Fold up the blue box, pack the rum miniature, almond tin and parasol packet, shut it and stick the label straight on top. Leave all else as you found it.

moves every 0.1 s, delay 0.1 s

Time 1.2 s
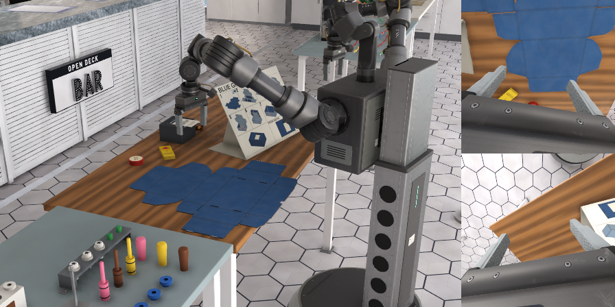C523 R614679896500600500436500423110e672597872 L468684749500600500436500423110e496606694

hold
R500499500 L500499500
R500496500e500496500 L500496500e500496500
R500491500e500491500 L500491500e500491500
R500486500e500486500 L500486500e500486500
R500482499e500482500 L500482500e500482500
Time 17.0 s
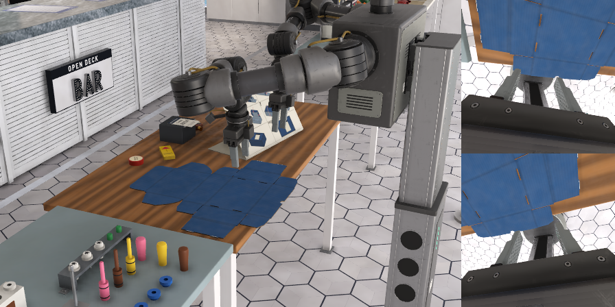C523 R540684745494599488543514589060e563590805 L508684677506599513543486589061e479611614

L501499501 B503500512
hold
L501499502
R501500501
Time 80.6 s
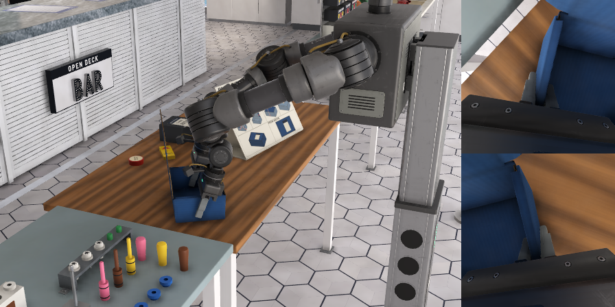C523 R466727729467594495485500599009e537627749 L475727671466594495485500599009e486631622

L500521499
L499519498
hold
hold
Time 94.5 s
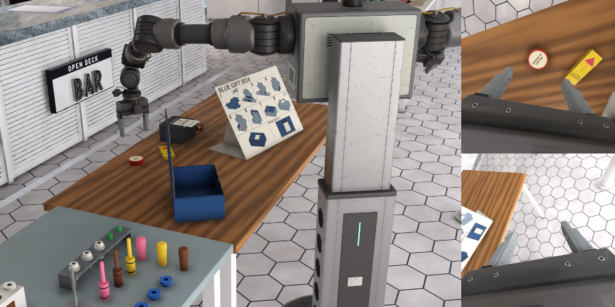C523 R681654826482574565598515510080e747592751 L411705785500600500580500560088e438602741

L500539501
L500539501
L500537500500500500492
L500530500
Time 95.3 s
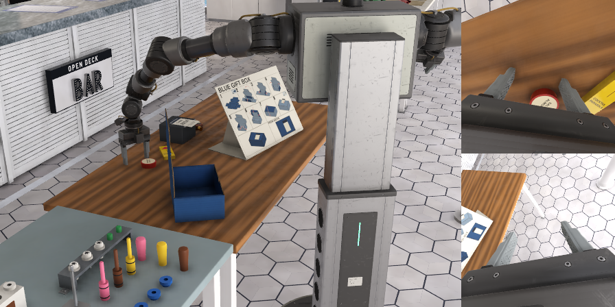C523 R681654827483574565598515510080e747592751 L411730785500600499580500560080e445619750

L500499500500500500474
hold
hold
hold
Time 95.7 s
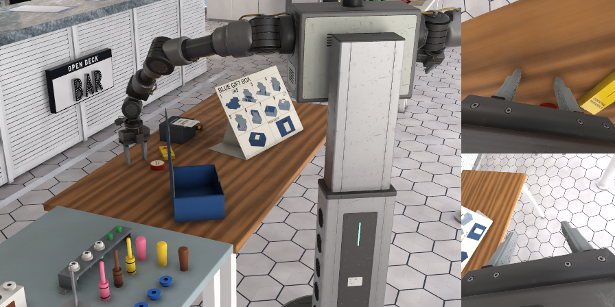C523 R681654827482574565598515510080e747592751 L411729785500600500580500560054e445619750

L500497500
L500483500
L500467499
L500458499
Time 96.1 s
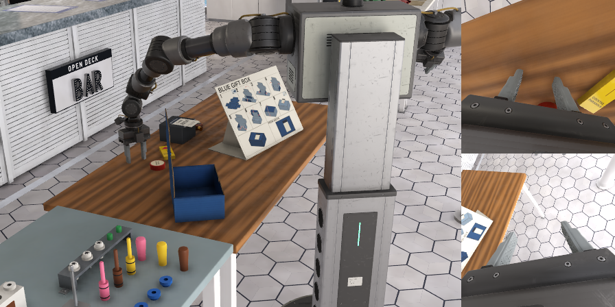C523 R681654827483574565598515510080e747592751 L411725785500600500580500560054e443613747

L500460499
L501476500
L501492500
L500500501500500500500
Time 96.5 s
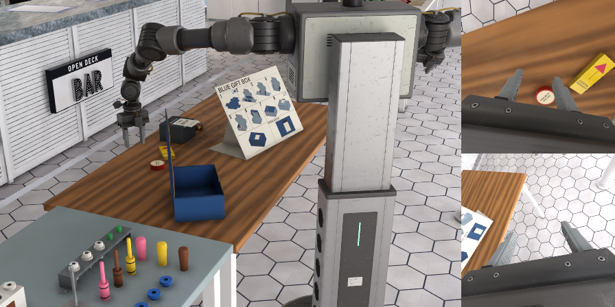C523 R681654826482574565598515510080e747592751 L411712785500600500580500560054e439605743

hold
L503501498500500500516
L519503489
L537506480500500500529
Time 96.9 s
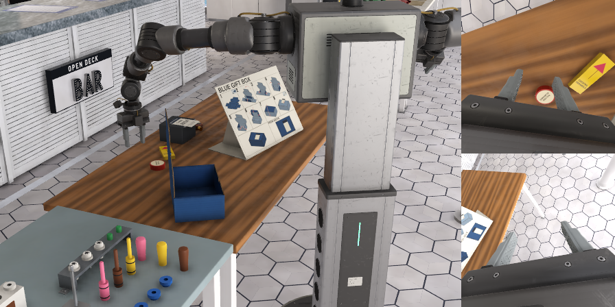C523 R681654827483574565598515510080e747592751 L412712784500600500580500560064e438605741

L546508476
L544512477501500500504
L531525484e500505495
L516536491500500499492e505514511
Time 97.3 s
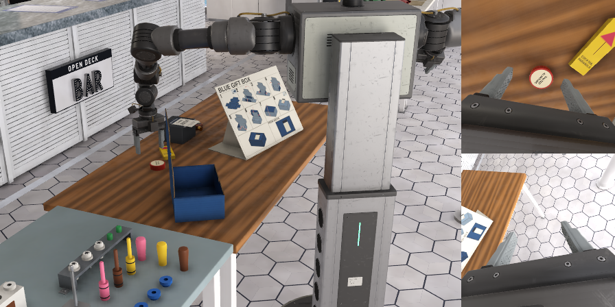C523 R681654826482574565598515510080e747591751 L430717775499600501580500560088e436604732

L506534498
L502525499
L500511500
hold
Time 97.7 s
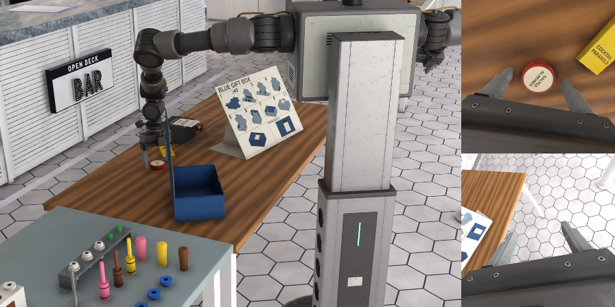C523 R681654827483574565598514510080e747591751 L433730774501600500580500560088e438610736

hold
L500499500500500500475
hold
hold
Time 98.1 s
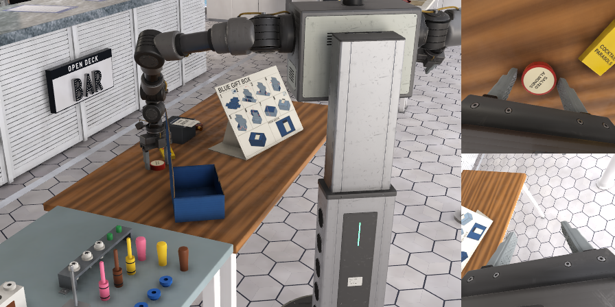C523 R681654827482574565598515510080e747591751 L432729774500600500580499560059e438610736

hold
L500497500
L500483500500500500497
L500468500
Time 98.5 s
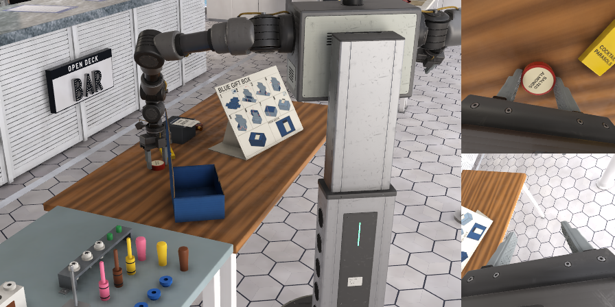C523 R681654827483574565598515510080e747591751 L432728774500600500580500560057e437608735

L500459500
L500461499
L500475500
L501491500
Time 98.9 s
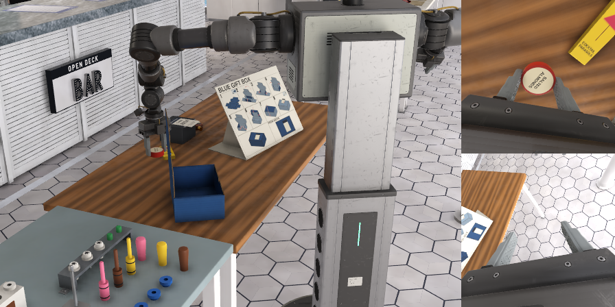C523 R681654827482574565598515510080e747591751 L432713774500600501580499560056e434601727

hold
hold
hold
L500500499
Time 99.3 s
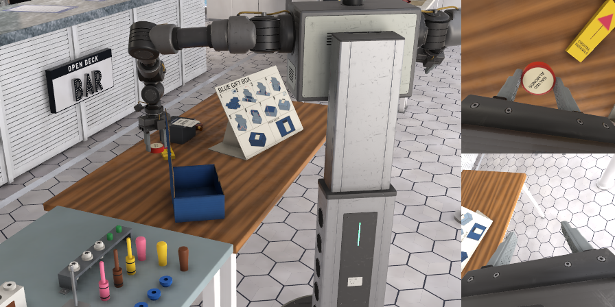C523 R681654827483574565598515510080e747591751 L432712774500600500580499560056e434601728

L500486499
L500460500
L500440501
L500434500
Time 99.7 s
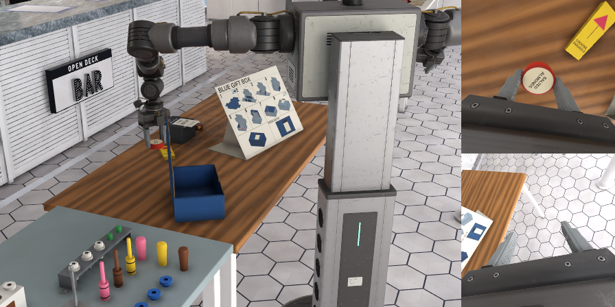C523 R681654827483574565598514510080e747591751 L432702774500600501580499560056e433597721

L501448499
L501474499
L500493500499500500500
hold
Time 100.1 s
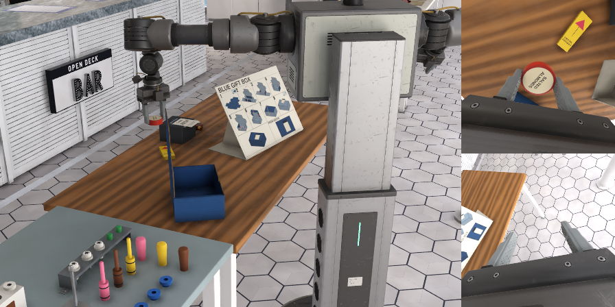C523 R681654826482574565598515510080e747591751 L433684773500600501580499560056e433594717

L499501501
B500500501
B500500506
B500500512
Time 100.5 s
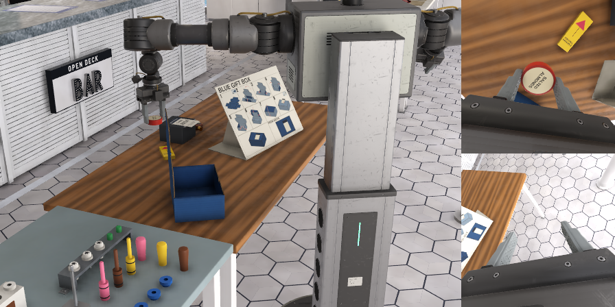C523 R681654827482574565598515510080e747591752 L432685773500600500580500560056e433594716

B500500519
B500500525
R499500500 L499500499 B501500531
R499500500 B501500537
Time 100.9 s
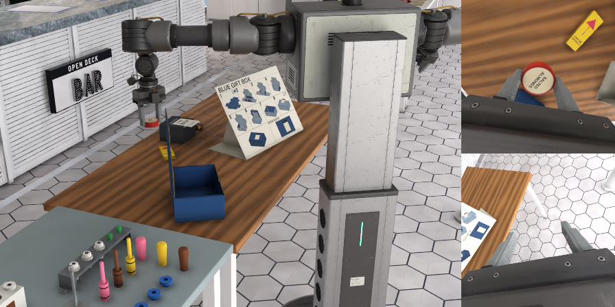C523 R673654832478574564598515516080e742591763 L428685763500600500576500565056e432594705

B500500543
L500500499 B500500549
B501500553
B501500558
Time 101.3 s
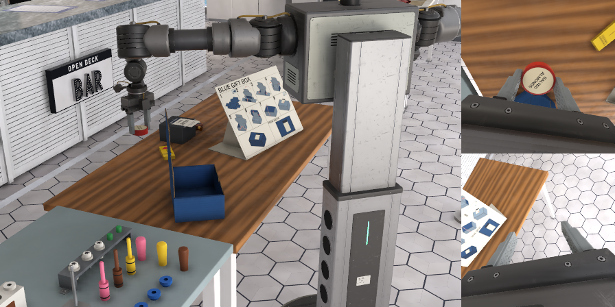C523 R654654842470574561595515529080e731591783 L421684741500600500567500574056e432594682

R499500500 B501500563
B501500568
B501500570
L500500499 B501500573
